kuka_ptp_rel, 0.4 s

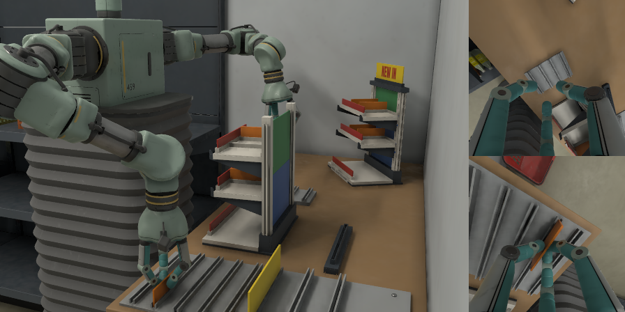R joints 89 66 -125 117 -127 70 37, 364 -363 798, -1 0 -100, -100 -1 1, 5, tips 0 -13 147, 9 6 147, -7 4 148. L joints 98 69 -102 131 -129 95 36, 404 318 960, 19 0 -98, 98 3 19, 36, tips 0 26 147, 23 -13 146, -23 -13 146. Torso joints 380. Base. Camera 784 -1091 1260, -34 90 -25, 93 36 0

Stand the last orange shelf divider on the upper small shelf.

R: PTP_REL {A1 1.04, A2 0.33, A3 0.13, A4 0.68, A5 0.33, A6 1.10, A7 -0.48}
R: GRIP(23.8)
R: SET_thumb({thumb_x 0.0, thumb_y 20.5, thumb_z -12.8})
R: SET_index({index_x -24.0, index_y -13.6, index_z -20.2})
R: SET_middle({middle_x 19.6, middle_y -11.8, middle_z -19.4})
L: GRIP(36.6)
